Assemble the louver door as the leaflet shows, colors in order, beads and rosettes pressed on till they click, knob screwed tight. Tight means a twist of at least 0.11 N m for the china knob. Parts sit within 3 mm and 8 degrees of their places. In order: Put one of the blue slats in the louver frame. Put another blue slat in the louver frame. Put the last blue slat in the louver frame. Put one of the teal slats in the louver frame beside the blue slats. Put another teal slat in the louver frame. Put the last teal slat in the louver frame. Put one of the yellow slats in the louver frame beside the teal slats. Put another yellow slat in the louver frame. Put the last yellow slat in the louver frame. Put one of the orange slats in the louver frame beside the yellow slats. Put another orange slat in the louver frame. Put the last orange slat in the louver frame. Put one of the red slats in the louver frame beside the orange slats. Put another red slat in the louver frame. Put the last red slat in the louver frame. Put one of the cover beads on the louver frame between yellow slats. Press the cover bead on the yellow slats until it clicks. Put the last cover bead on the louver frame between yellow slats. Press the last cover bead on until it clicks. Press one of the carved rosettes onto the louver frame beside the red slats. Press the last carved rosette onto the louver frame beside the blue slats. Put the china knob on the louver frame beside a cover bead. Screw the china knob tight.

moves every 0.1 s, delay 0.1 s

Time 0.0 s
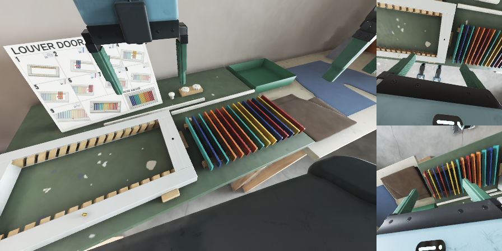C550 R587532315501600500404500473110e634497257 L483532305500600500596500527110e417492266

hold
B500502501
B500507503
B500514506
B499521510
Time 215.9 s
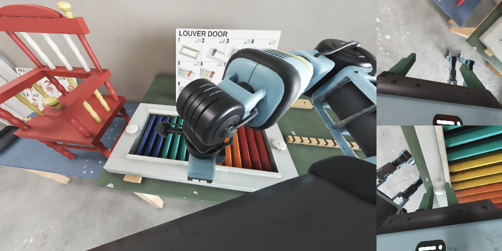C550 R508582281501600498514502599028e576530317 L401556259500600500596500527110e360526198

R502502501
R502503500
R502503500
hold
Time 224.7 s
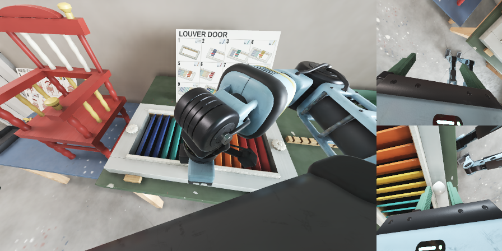C550 R508585280503600499510498400038e573540318 L401557259500600500596500527110e360527198

R500500500500481500500
hold
R500500500500499500500
R500500500500500500462
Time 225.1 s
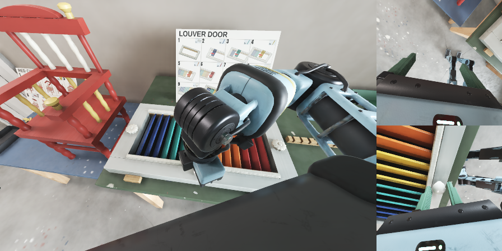C550 R508584280503600499533498406038e573541318 L401557259500600500596500527110e360527198

hold
hold
hold
R500500500500501500500
R500500500500509500500
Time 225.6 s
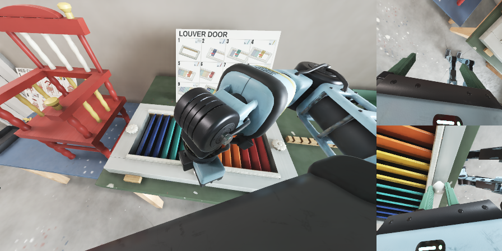C550 R508584280503600499533498406028e573541318 L401557259500600500596500527110e360527198

R500500500500521500500
R500500500501535500500
R500500500501547500500e501495500
R500500500502553500500
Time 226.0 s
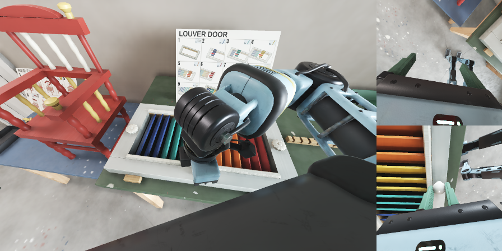C550 R508584280503600498503498400028e573541318 L401557259500600500596500527110e360527198

R500500500502553500500
R500500500502542499500
R500500500502528499500
R500500500502520499500e497493500
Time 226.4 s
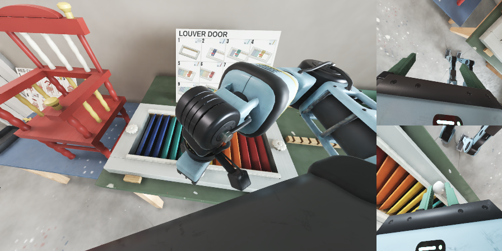C550 R508584280503600497431500428028e574539318 L401557259500600500596500527110e360526198

R500500500502518499500
R500500500502517499500
R500500500502517499500
R500500500501518499500
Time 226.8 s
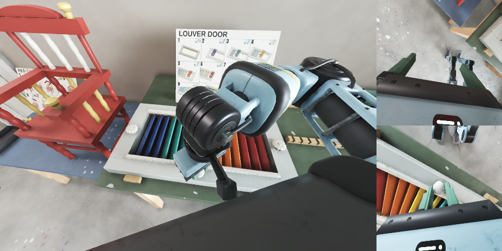C550 R508584280502600498414501449028e574538318 L401557259500600500596500527110e360527198

R500500500501518499500
R500500500501517499500
R500500500501518498500
R500500500501518498500
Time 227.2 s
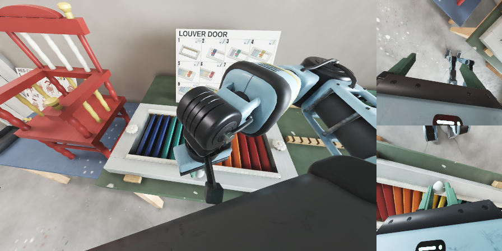C550 R508584280502600498403501474028e574538318 L401557259500600500596500527110e360527198

R499500500501519498500
R499500500501530498500e498493501
R499500500502545499500
R499500500502552498500
